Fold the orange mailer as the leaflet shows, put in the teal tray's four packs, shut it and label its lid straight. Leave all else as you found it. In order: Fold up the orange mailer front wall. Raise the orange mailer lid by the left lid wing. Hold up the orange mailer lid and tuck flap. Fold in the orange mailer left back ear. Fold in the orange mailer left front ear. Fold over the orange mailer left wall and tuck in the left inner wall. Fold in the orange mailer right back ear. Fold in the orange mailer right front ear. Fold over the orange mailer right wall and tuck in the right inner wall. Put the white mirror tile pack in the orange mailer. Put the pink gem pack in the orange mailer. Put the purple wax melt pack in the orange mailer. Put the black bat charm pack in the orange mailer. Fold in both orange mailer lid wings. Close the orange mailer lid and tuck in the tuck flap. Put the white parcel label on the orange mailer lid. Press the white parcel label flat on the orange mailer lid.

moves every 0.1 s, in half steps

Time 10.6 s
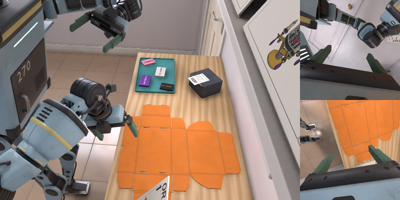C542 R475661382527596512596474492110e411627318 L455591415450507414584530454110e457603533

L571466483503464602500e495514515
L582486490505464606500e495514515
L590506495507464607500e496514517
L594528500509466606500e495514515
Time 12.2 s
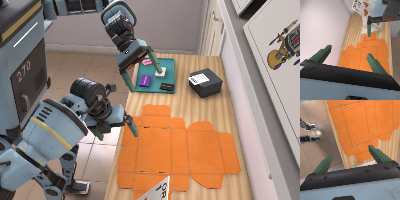C542 R475661382527596511596474492110e411627318 L498629413545552428428569505110e459606527

L485528500538498498500e507490458
L484530504537496501500e506494461
L485530510534494506500e505496464
L486538518530490512500e504502471
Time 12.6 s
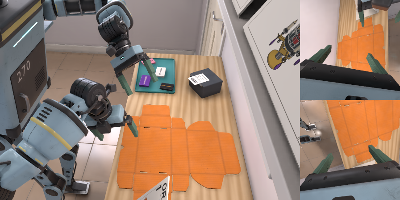C542 R475661382527596511596474492110e411627318 L494636413546570446427565522110e460605519

L489544526526488518500e504508477
L488548530524486523500e501512480
L488552535521482526500e500516485
L489550537517478528500e500518489
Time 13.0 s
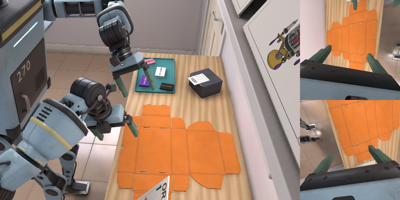C542 R475660382527596511596474492110e411627318 L492646420538586465415547524110e461607515

L487554537515478528500e501522491
L485546534515480526500e500520494
L486538531512482525500e500518494
L487534527511484522500e499518496
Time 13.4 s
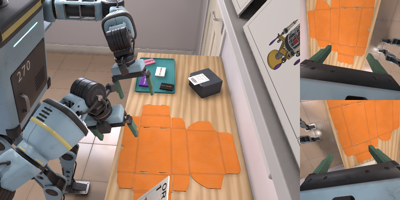C542 R475661382527596511596474492110e411627318 L489657427523595479405526514110e461612514

L490526519508488514500
L492516512506492509500
L495510509502496506500
L499502503501498504500
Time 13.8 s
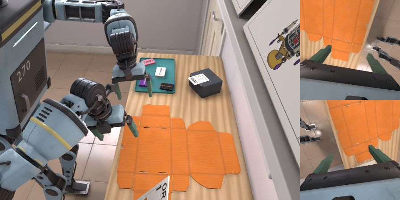C542 R475661382527596512596474492110e411627318 L487661431517597484402518508110e460614514

hold
hold
L500500500
R500504504500500496486 L501504497499500498483
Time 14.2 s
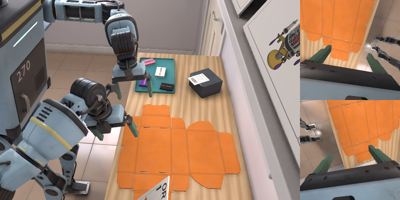C542 R475661382527596511596474492110e411627318 L487661431516598485402517508110e460614513

R496520517505496479500 L513516489503500497500
R491536531509490462466 L522528480504498494465
R486546542511486451500 L527534475504496494500
R485550549513484446475 L528534474506496493474
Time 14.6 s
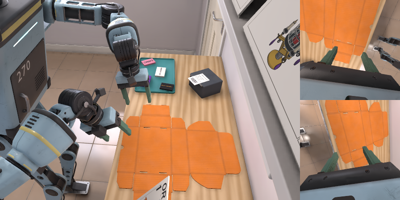C542 R474668388549585519587451496076e403632315 L491666427519597487402520507074e460616508

R480546548513486446500 L527532476506498493500
R480540542510488449500 L524528478504498494500
R477538535508488454493 L522526480504498494481
R469536525507492458500 L521524481502498495500
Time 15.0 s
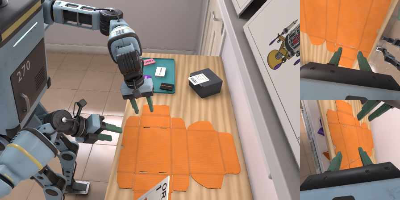C542 R470677397574560530563423498051e389643313 L497672422524597492403524506040e459618499

R463534516504494460500 L519522482502498495500
R460532513502496461500 L518522485502498495481
R459530510501498463500 L516522485503498497500
R457530506498498467500e436534512 L516520485503498497500
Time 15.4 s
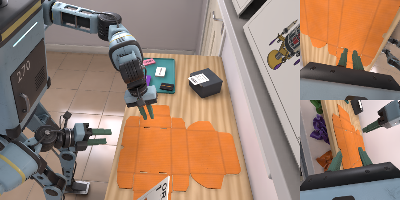C542 R461684400587536534539408498051e374653315 L501677419527596494404527505016e458620493

R457530504498498467500e434534517 L516518485502498495500
R455530505498500468500e421542529 L516518485502498495484
R451538513499498470500 L516520485503498497500
R448546520498496473500e450534532 L518520485503498497500
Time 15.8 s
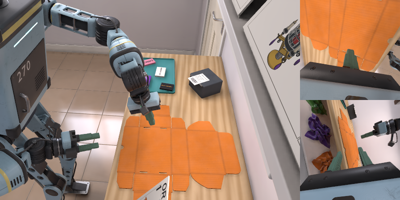C542 R451691402593515535516401499051e359661321 L504681415530595497405530505000e456621487

R447552525499496475500e472528528 L516520487503498497500
R453546527500494478500 L510512492
R462538528500494485500 L505502496501500497500
R479524519
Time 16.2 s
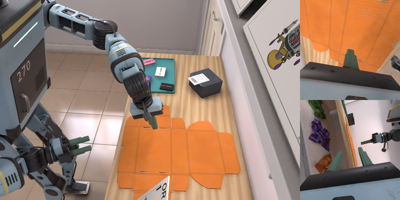C542 R440701408592500538501400499051e354666327 L507684414531595499405531504000e455622482

R494508507
R500500500 L500500500
hold
L500504500
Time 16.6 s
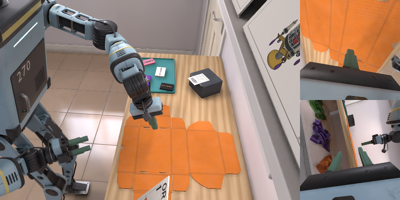C542 R439702409592500539500400500051e354667327 L506684413532595499405532504000e455622482

L502524499
L502548499
L502566499
L504568499
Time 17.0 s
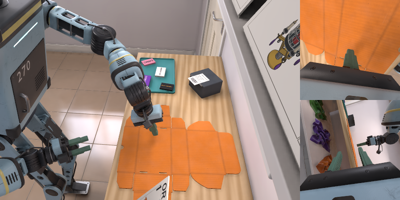C542 R439702409592500539500400500051e354667327 L507696413531595499405531504000e453627480

L504552499
L502532499
L501520502
L500518500
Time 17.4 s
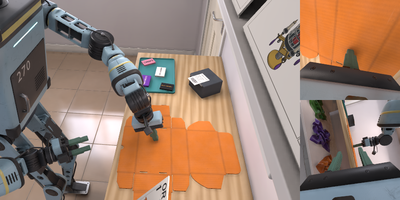C542 R439702409592500539500400500051e354667327 L507702413532595499405532504000e450632477

L500516500
hold
hold
hold
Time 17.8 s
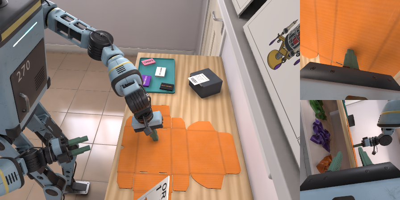C542 R439703409592500539500400500051e354667327 L507702413532595499405532504000e450632477

L477514513e515500533
L454514526
L438514539
L431516544
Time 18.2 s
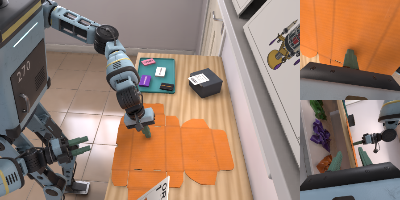C542 R439703409592500539500400500051e354667327 L498701418533594498406533504000e454631487

L436516544
L431516544
L431516544
L433514543
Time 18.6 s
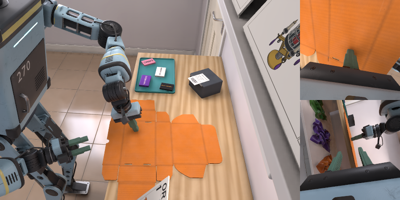C542 R439703409592500539500400500051e354667327 L485701426533594498406533504000e456632500

L437514542e502504542
L444510537
L463492525
L485468510
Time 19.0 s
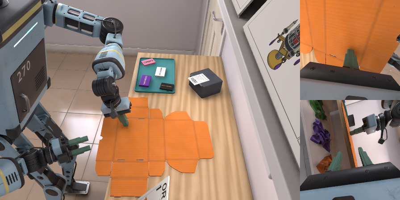C542 R439703409592500539500400500051e354667327 L476700432532595499405532504000e457632507

L499444503
L498438501
L500442500
L500450500
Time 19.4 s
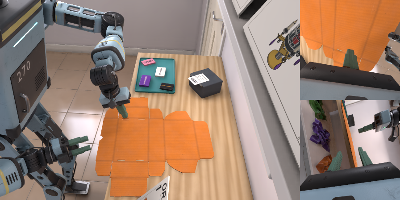C542 R439702409592500539500400500051e354667327 L476687432531595499405532504000e459626509

L501470502
hold
hold
hold
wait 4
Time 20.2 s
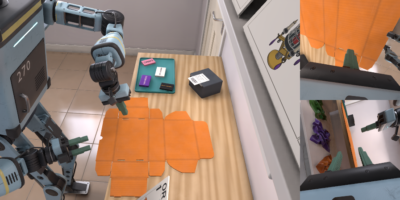C542 R439702409592500539500400500051e354667327 L476684432531595499405531504000e459624509

R526502483500498500489 L515496511485490510514e499500535
R554506468500496500477 L533490524468480523516
R571506468498494501500 L550486534457474534500
R570506477498494501492 L555486536451472539509
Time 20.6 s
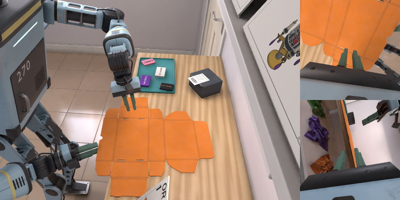C542 R451703403591500542500400500021e360666325 L484682437515597479402511484023e458626521

R560502494 L558478538448470537500
R545502510500500500480 L558476538448470537510
R523500510 L558476538449470539500
R508502503 L560476537449470539509
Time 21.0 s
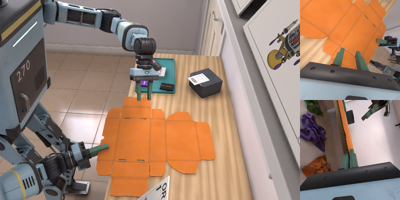C542 R459702404591499542499400500003e365668327 L496677446497583444410473465042e452633536

L562474538448468537500
L559474535454470535500
L538484521470482522500
L513494506
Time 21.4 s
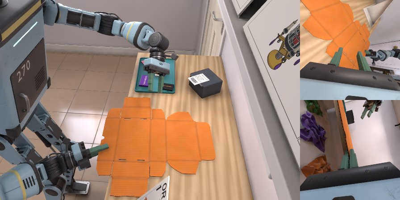C542 R459702404591498542498400500003e365668327 L507672452494563423425446462044e448639540

hold
hold
R498504501501500519500 L525488514482488514510
R495500504500500534500 L550476530462478530516e496516495
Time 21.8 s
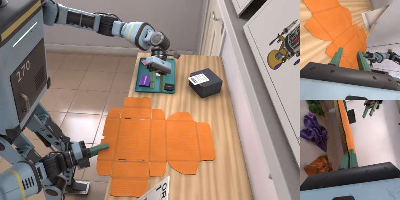C542 R459702404591502542503400500003e365668327 L508671453494559419429441462044e448641540

R494498507501500536500 L551480532462478530500
R492498507502500533500 L538484521472482522500
R490496508502500533500 L533484517477486518500
R492496507502500538500 L520490514485490510500
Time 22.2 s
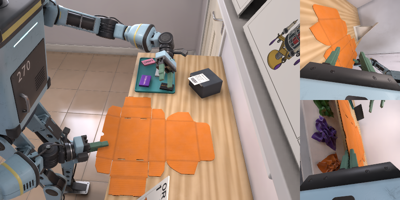C542 R459701405588527540530405499003e366664323 L518667459498536407448420471060e447643538

R494496507502500542500 L508498505
R494496507502500544500 L503500501498500501500
R494498507502502549500
R494498507501502551500 L500500500
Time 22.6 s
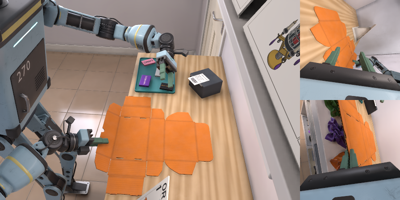C542 R458699406577550539555416498003e379656318 L519666460498534406449419472060e447644537

R496500506501502553500
R496502506501502553500
R496504506502502555500
R495506509502502555500
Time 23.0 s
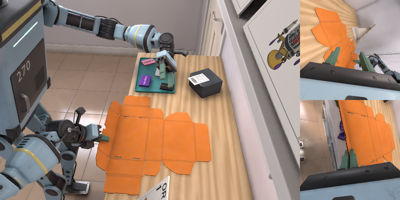C542 R458697407556573540581441495003e392648317 L519666460498534406449419472060e447644537

R495508509502502555500
R497510508502502555500
R497512508501502558500
R498512505501502558500
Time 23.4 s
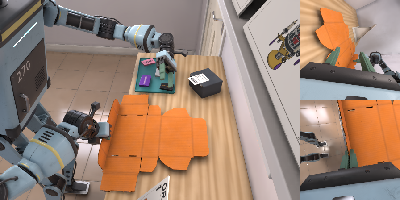C542 R458696409521588542598480493003e403644320 L518667460498534406449419472060e447644537

R503512503500504554500
R507510502501504551500
R507512502501502553500
R509512501501502551500
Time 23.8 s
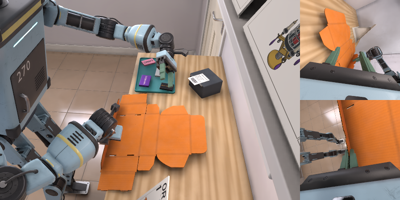C542 R459696409487589544598518492003e413643326 L519666460498534406449419472060e447644537

R511512500502500549500
R511514500502500549500
R511516500502502549500
R511516500501502547500
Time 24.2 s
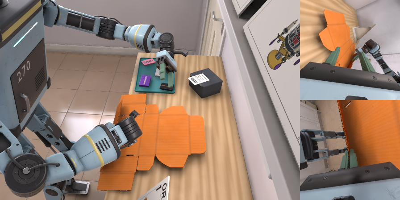C542 R461697409460579546587548494003e422645337 L519666460498534406449419472060e447644537

R509516501502502542500
R505512502499502526500
R499510503497502493500
R492510501494502462500e470490451
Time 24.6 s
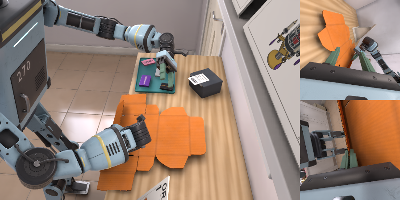C542 R462698409451573547581559494003e426646343 L519666460498534406449419472060e447644537

R487506501492502445500e456486431
R487506501492500441500e451488435
R487512501493500443500
R489516500494500451500
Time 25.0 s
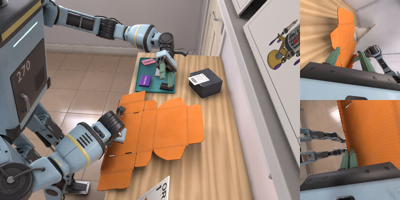C542 R459699410486589544598519492003e416644329 L519666460498534406448419472060e447644537

R492518501496502457500
R494516500496502467500
R497510499498500484500
hold
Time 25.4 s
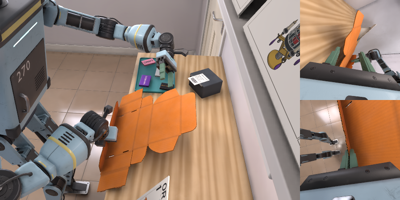C542 R458701410504591542600500492003e409644325 L518666460498534406448419472060e447644537

R504504500
hold
L502506493500500500496
L502520473
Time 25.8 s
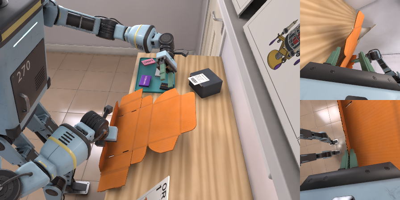C542 R458701410503591542600500492003e409644325 L519667459498534406448419472058e447644537

L502530456
L502526450
L501520452
L500518455
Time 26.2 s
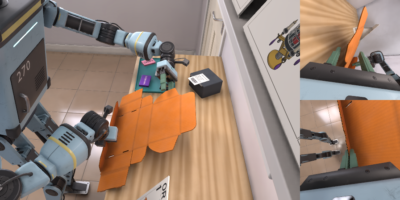C542 R458701410503591542600500492003e409644325 L519672448498534406448419472056e449646529

L499514464500500500481
hold
L501498497500500500463
L501496502
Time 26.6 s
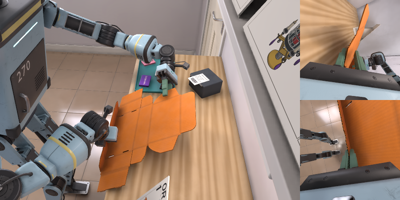C542 R458701410503591542600500492003e409644325 L519673445498534406448419472020e449647525

L501496502500500500474
L501496502
L503496501
L503498503
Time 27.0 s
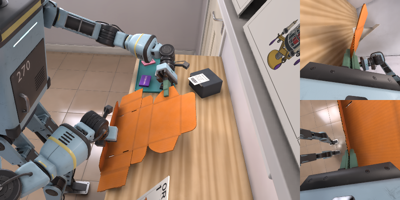C542 R458701410503591542600500492003e409644325 L519672445498534406448419472002e449647526

hold
hold
R502496499 L499494503498500479500e492504523
R502488499 L493492503495502459500
R502482499 L481500505487506445500
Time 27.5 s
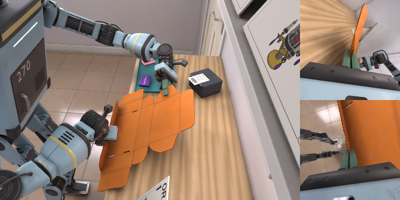C542 R458699410503591542600500492003e410644324 L518671445502532405437427474002e447648530

R502478499 L466510507484512437500
R504476500 L446506506485514433500
R507478502 L429498504488514432500e446546543
R510484503 L418496504493514434500
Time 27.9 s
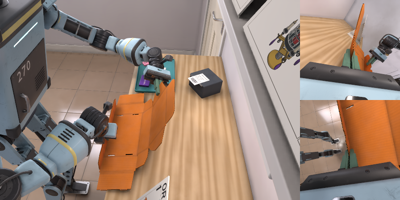C542 R457696410501591541600502494003e410642324 L509671447509518402408465485002e436659538

L422496503494512440500
L453502501497508458500
L489508498499506481500
L517512495500504500500
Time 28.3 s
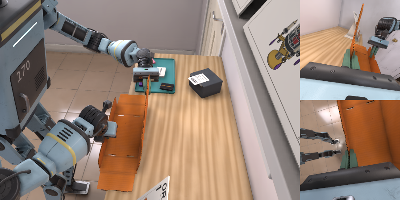C542 R457695410502591542600501493003e410642324 L499670448509513401401495490002e429665542

R506502500501504497518 L530514495501502508500
R503502501 L521512494500500506500
R498502501502502499536 L507508497
R492498501
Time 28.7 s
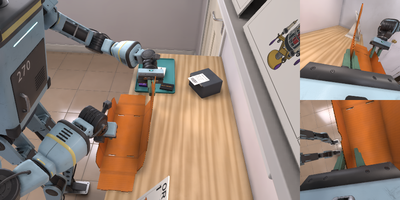C542 R457695410503591542600500492034e410642324 L503671447508514401401492491002e432664538

R491496499500502500516
R492490497
R496478489499500498500
R499452477497500499500
